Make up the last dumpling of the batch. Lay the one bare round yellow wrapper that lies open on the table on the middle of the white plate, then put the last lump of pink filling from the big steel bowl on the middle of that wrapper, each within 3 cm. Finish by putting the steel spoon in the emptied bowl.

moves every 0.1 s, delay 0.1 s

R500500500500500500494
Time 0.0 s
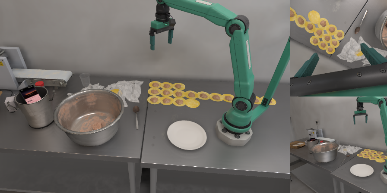C537 R522610500500600500423500436110

R505506500
R513516500500499500491
R523530501
R533543501500499500491
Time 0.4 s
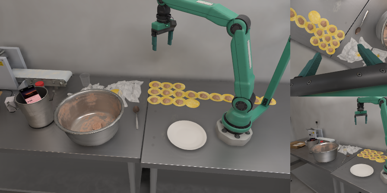C537 R523613500500600500423500436095

R540552501
R545557501500499500490
R547560501
R548560501500500500490
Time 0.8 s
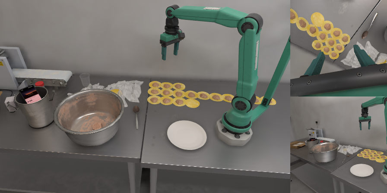C537 R535628501500600500424500435076

R548561501500501500500
R548561501500502500491
R547561500
R546561500500502500492
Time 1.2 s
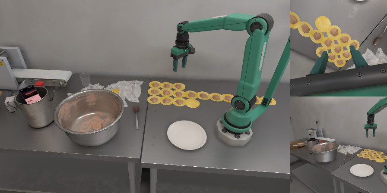C537 R549647501500600500423500436057

R545562500500502500500
R543563501500503500494
R540564501
R535565500500503500497
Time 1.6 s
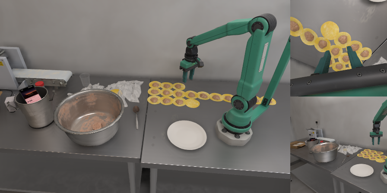C537 R563665501500600500422500438043

R529565500
R523566500500501500500
R516560500500499500500
R510552500
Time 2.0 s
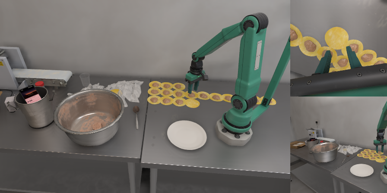C537 R572685502500600500421500439040

R505537499
R502522499500499500500
hold
hold
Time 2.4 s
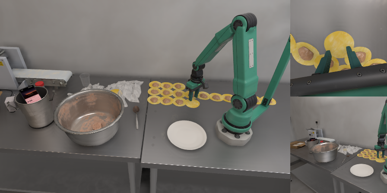C537 R573697501500600500421500438040

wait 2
R500502500
R501510498
R502518497
R502522497
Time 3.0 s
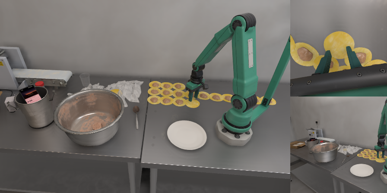C537 R573698501500600500422500438040

R501521498
R501516499
R500510499500500500460
hold
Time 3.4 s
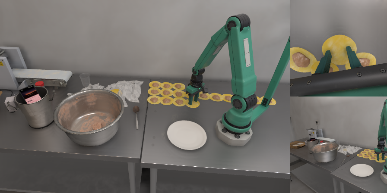C537 R574704500500600500422500438040

hold
R500502500
hold
R501501500
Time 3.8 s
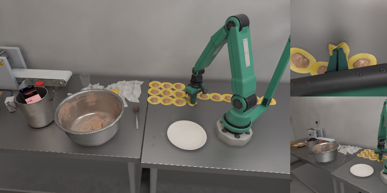C537 R574704500500600500422500438002

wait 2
R500498500
R500489498500501500500
R499477495500502500500
R497462490500505500500
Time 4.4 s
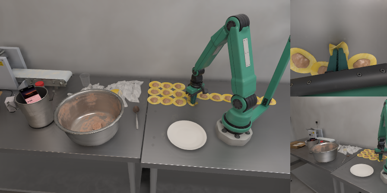C537 R574704500500600500422500438002

R495453484500509500500
R491455474500515500500
R488463464500519500500
R486476456499522500500
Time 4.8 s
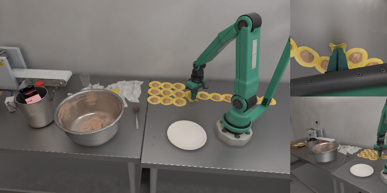C537 R573692496500600501417500444002

R484487453499524500500
R481494451499525500500
R478498450500525500500
R474500448500525500500
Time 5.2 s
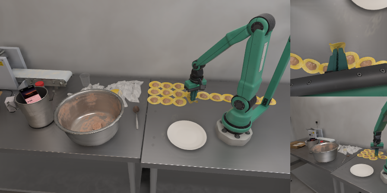C537 R568686483500600500406500465002

R471500445500525500500
R470500441500525500500
R472501437500524500500
R476502434500524500500
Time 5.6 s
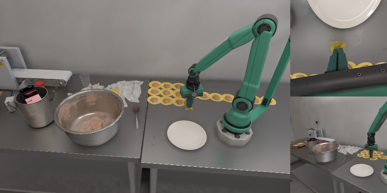C537 R560685467500600500400500490002

R481505433500524500500
R487512436500523500500
R493519442500522500500
R496525454500518500500
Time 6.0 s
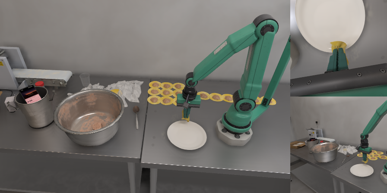C537 R553686447500600500401500515002

R499527467500513500500
R499521480500508500500
R500513490
hold
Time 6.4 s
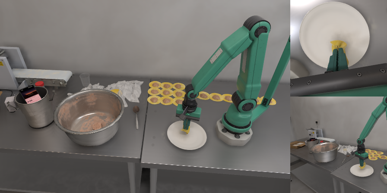C537 R552694435500600500405500531002

hold
hold
hold
R500506497500499500500
R500512495500498500500
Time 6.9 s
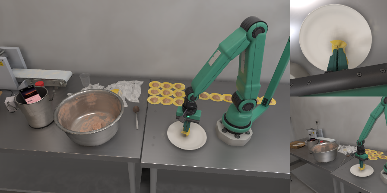C537 R552695434500600500405500532002

R500518494
R500520496500498500500
R500519498
R499516499
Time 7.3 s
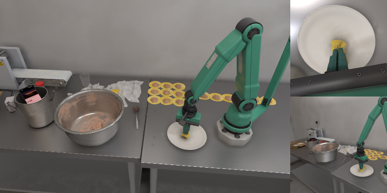C537 R552699433500600500405500530002

R499511499
R499506500500500500540
R500503500500500500540
R500503500500500500540
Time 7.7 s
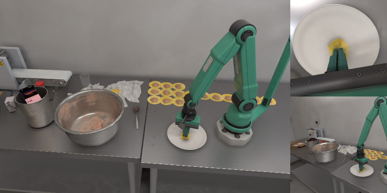C537 R552703433500600500405500530002

R501503500500500500523
hold
hold
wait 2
R502490500
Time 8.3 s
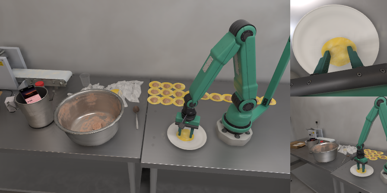C537 R552703433500600500405500530045

R501477500500501500503
R494459501500503500500
R485447501500506501504
R472443503500511501500
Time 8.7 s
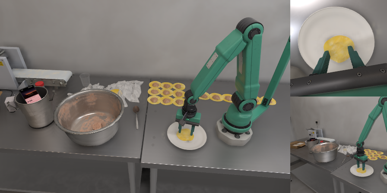C537 R551696433500600500405500531050

R461444504500516502503
R449450505500520502500
R442455506499523503503
R437459506499525503500
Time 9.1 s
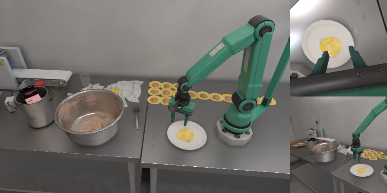C537 R540679434498600500411498546056

R435461507499525503503
R434462507499525503500
R433463507499525504503
R432465507499524504500
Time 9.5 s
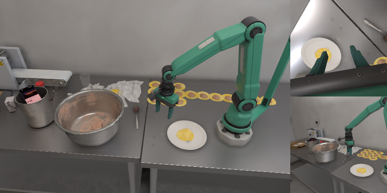C537 R520667436495600500426497567062

R431467507498524504500
R430472507498522504500
R430477508498521503503
R429484508498519503500
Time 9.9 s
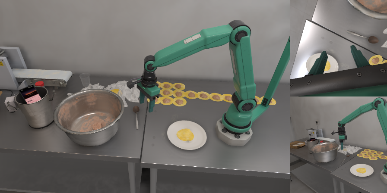C537 R499658438491600500445495584065

R428489508498517503500
R428495508499515504500
R429500508499513504500
R430506508499512503500
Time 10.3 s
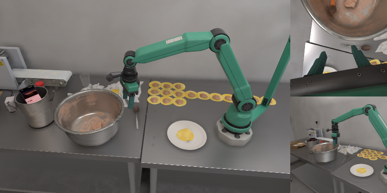C537 R478654440489599500461495592065

R432511507499510503500
R438513507499508503500
R445514506499507503500
R452512505499505502500
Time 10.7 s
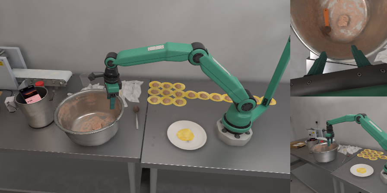C537 R458657443487599500471496596065

R458511504499505502500
R465510504
R475507503500503502500
hold
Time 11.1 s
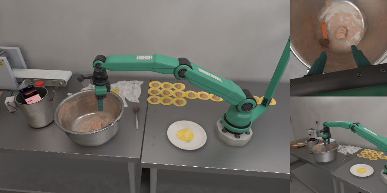C537 R445660444485599501476496597065

hold
hold
hold
hold
R497513502500500499500
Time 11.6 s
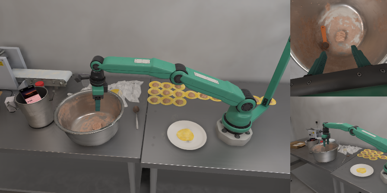C537 R443661444484599501477496597065

R495526504
R492543506500501498500
R491553506500501498500
R491559506
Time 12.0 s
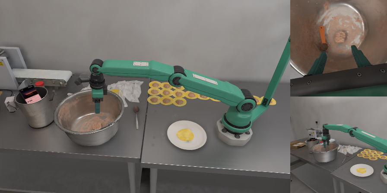C537 R441667445485599501477496597065

R492561505
R493555503
R494547502
R496532501
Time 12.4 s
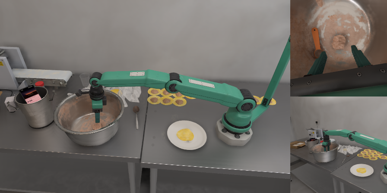C537 R439685447487599501478496598065

hold
hold
R500502500
hold
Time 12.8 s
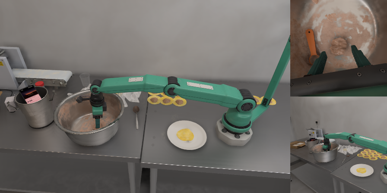C537 R438692447487599501478496598065

hold
hold
R499508500
R497516500
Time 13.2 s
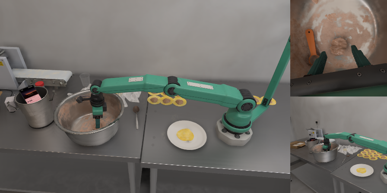C537 R438693447487599501478496598065

R496523500
R496524500
R497523500
R498519500
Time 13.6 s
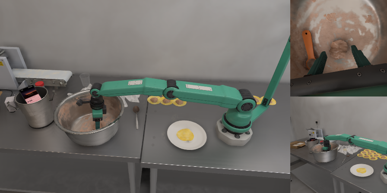C537 R437698447487599501478496598065

R498513500
hold
hold
R500501500500500501462
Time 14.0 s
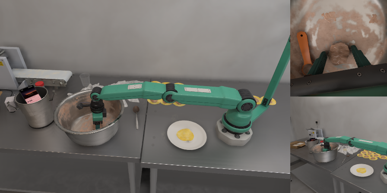C537 R436703447487599501478496598065

hold
hold
hold
R500499500
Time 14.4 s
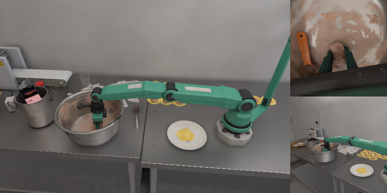C537 R436703447486599501478496598028

R501495500
R501488500
R502479500
R502472500
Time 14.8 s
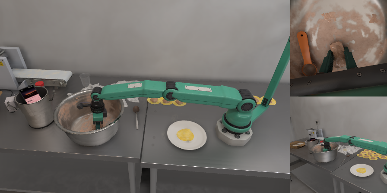C537 R437702447486599501478496598027

R503470500
R503471500
R503479500
hold
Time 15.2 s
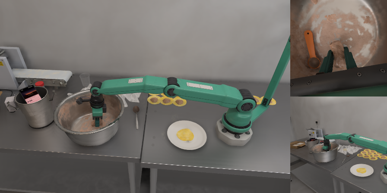C537 R437694447486599501478496598027

hold
hold
hold
hold
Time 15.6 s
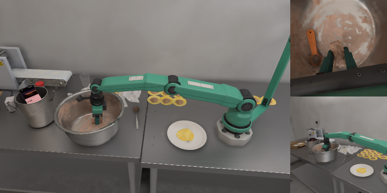C537 R438691447486599501478496598027

R503484500500500499500
R506470500
R506468500
R505479500500500499500
hold
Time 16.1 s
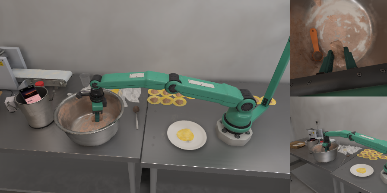C537 R439684447486599501478496598027

hold
hold
R500500500
hold
hold
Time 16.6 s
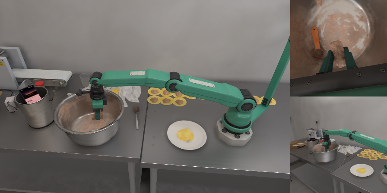C537 R440682447487599501478497598027

hold
R504480500500500499500
R508460500
R514441499500500498500
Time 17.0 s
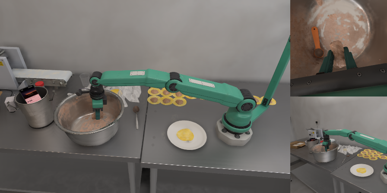C537 R440680447488599501478497598027

R520436498
R525442497500499498500
R529453497500499498500
R532463496500498498500
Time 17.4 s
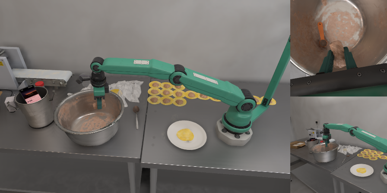C537 R446662446489599501478497597027

R536471496500498498500
R541478494500497499500
R546484494500497499500
R552489493500496499500
